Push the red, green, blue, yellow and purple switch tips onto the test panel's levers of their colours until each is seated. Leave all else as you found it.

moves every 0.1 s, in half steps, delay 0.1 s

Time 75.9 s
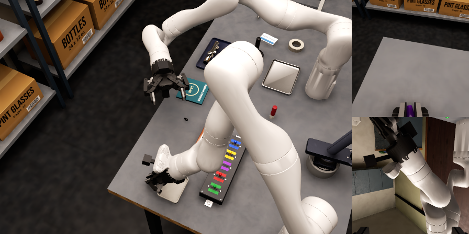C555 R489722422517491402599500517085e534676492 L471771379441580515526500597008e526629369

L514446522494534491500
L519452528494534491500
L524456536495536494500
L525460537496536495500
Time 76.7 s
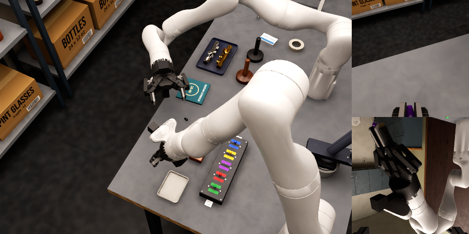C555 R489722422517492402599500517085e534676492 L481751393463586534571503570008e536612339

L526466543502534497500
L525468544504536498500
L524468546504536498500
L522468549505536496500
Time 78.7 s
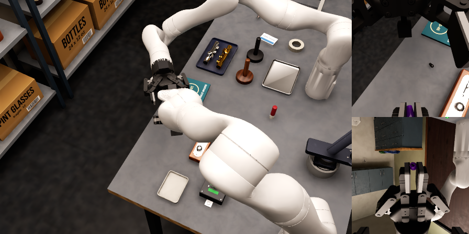C555 R489722422517491402599500517085e534676492 L492736412492588547599504509008e521618316

L534520473467522509500
L538518478469522510500
L540518482469522510500
L541516483469522510500
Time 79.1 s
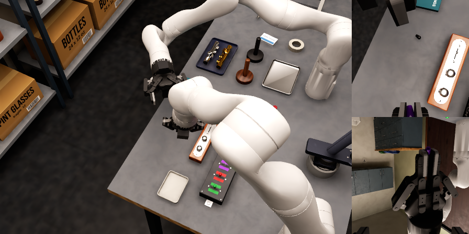C555 R489722422517491402599500517085e534676492 L500741406492596527599511490008e526616326

L540516484469522510500
L542518485469524510500
L542518485469524510500
L542518485470522511500
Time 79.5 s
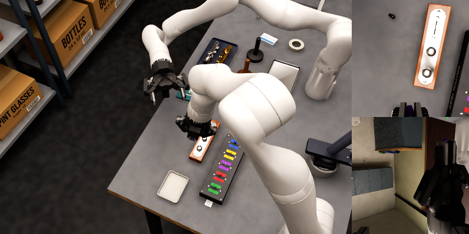C555 R489722422517491402599500517085e534676492 L509745403488599506595513470008e529615338

L541516487470522511500
L542518485469522510500
L540518484470522508500
L542518485470524508500e503526573
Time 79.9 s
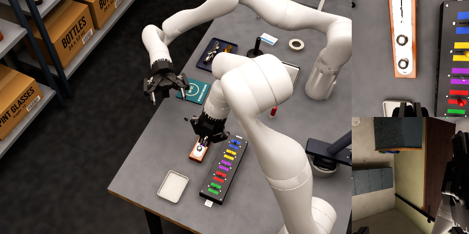C555 R489722422517491402599500517085e534676492 L518748399480597486587511452008e532618352

L542516485469524510500e506530578
L541518487470522511500
L539520486470522511500
L539520486469522510500
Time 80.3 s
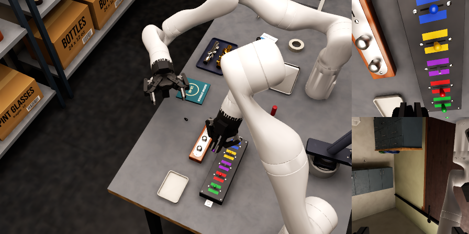C555 R489722422517491402599500517085e534676492 L527752396469590470576504435008e533624368

L536522486469522510500
L532528489470524508500
L526532491473522508500
L516532494477518508500
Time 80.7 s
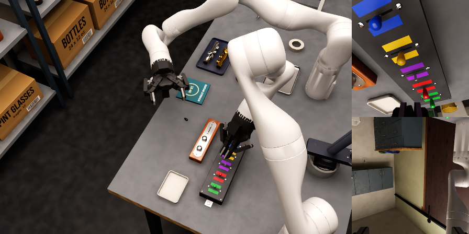C555 R489722422517491402599500517085e534676492 L535757393457579456564492423008e539634387

L507528497487510505500
L501522498494504501500
L500512500
L502506501
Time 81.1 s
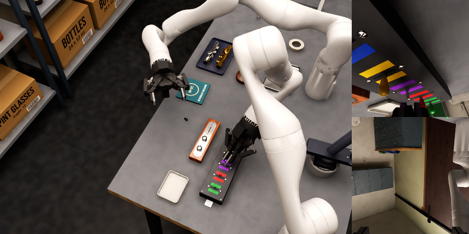C555 R489722422517491402599500517085e534676492 L537763392450572451557485419008e543643397

L502502501
hold
hold
L498502499
L498504499
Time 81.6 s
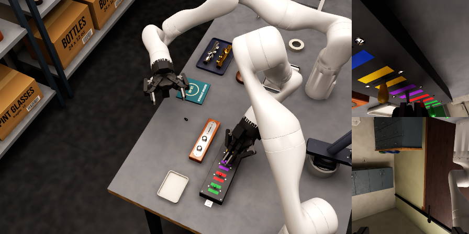C555 R489722422517491402599500517085e534676492 L537764392450572452557485419008e543644398

L500506500
L500506500
L500506500
hold
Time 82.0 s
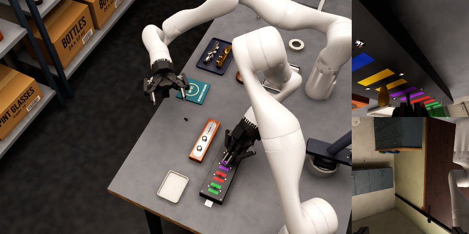C555 R489722422517491402599500517085e534676492 L537765392450572452557486419008e543644398

L500504500
hold
hold
L501506498
L501508498
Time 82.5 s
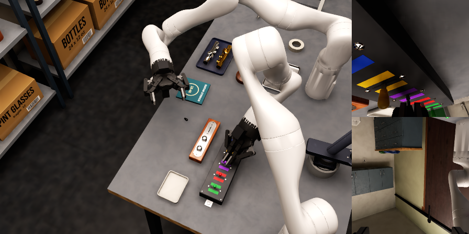C555 R489722422517491402599500517085e534676492 L537765392450572452557485419008e543645399

L501510498500500500500
L501514498
L501516498
L501516498
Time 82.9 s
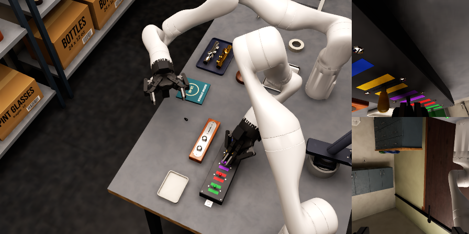C555 R489722422517491402599500517085e534676492 L537766392449571452557486419008e544645399

L500514497
L500512497
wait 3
L501510498
L500506500
L500504500
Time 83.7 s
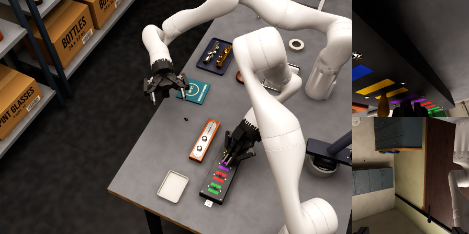C555 R489722422517491402599500517085e534676492 L537767392449571451557486419008e544646400

L500502500
hold
L500500500
hold
hold
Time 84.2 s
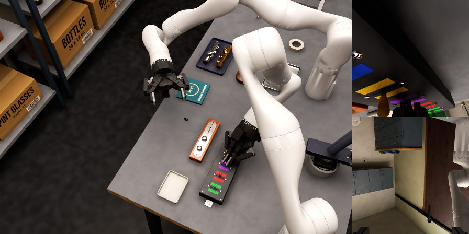C555 R489722422517491402599500517085e534676492 L537767392450572452557486419008e543646400

L500500500500500500514
hold
hold
hold
hold
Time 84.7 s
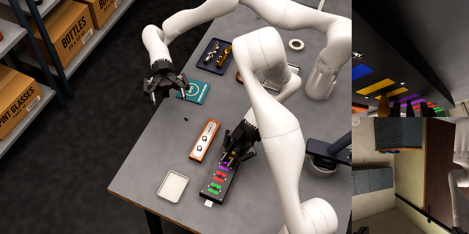C555 R489722422517491402599500517085e534676492 L537767392450572452557486419023e543646400

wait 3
L500482500500500500518
L502462501
L512440511
L524428522
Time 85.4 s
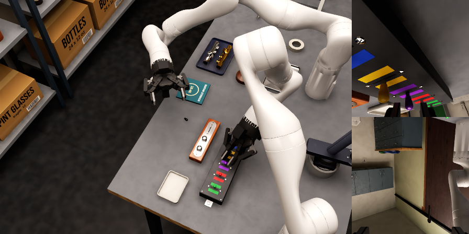C555 R489722422517491402599500517085e534676492 L537763392450572452557486419026e544643397

L537426531e521470481
L542434534
L539446532
L530460526
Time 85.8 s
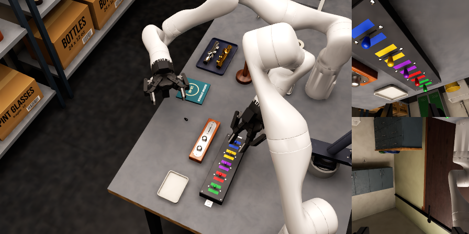C555 R489722422517491402599500517085e534676492 L544747398450572452557486419041e548636392

L517480514
hold
hold
hold
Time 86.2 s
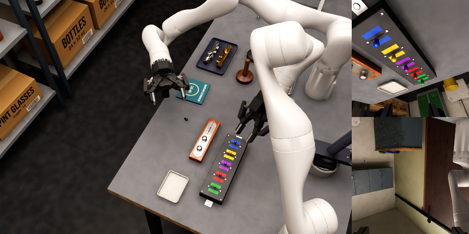C555 R489722422517491402599500517085e534676492 L548742402450572452557486419041e551634392

L500500500
hold
hold
hold
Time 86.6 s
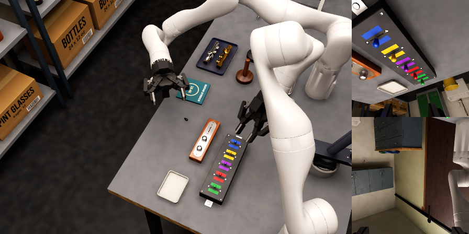C555 R489722422517491402599500517085e534676492 L548742402450572452557486419041e551635392

hold
hold
hold
hold
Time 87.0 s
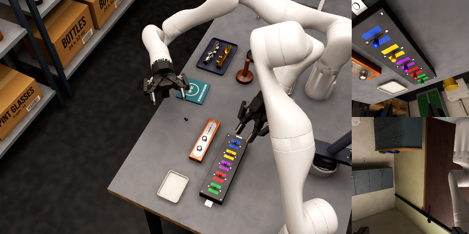C555 R489722422517491402599500517085e534676492 L548742402450572452557486419041e551635392

done
